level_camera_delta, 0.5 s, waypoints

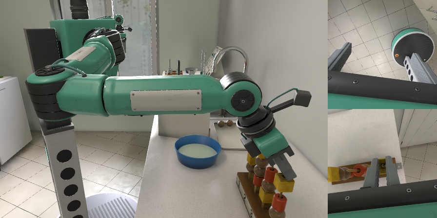R 258 298 404, 58 82 -3, -4 -1 -100, 13. L -314 192 1702, 0 100 0, 55 0 -84, 110. Base. Camera 1409, 0 36 93, 100 1 0

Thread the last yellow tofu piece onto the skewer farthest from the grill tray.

R501524499500500500500 L501500499500500500500 B500500500
